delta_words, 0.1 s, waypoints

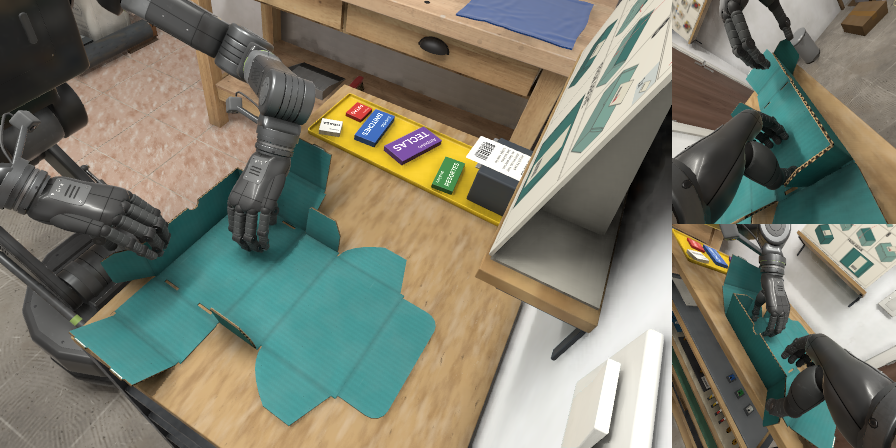R -259 534 393, 26 96 0, 96 -26 1, 68, tips 15 5 124, 21 88 125, 4 88 126, -12 88 122, -28 91 109. L -90 592 467, 15 98 -12, 55 2 83, 45, tips 15 -18 124, 21 -77 126, 4 -78 125, -13 -78 122, -27 -79 109. Base. Camera 611, 5 77 63, 100 -7 0

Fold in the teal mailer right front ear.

R down 40 near 20 tipaway 0 close 10t500506500i500494500m500495500r500496500l500495500 L left 1 down 18 away 1 tipaway 2 tipleft 1 open 7t500502500i502488501m500500500r500500500l500500500 B500500500
